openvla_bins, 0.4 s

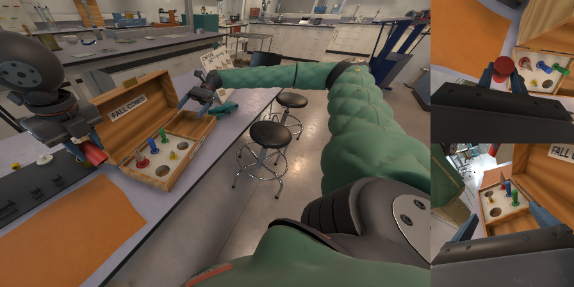R -113 -144 624, -54 78 -31, -81 -40 42, 110. L -330 19 378, -12 69 71, 45 -60 66, 35. Base. Head -29 43. Camera 464, 0 -73 -68

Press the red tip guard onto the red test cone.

128 128 128 128 128 128 255 161 104 148 150 86 155 58 128 128 128 128 128
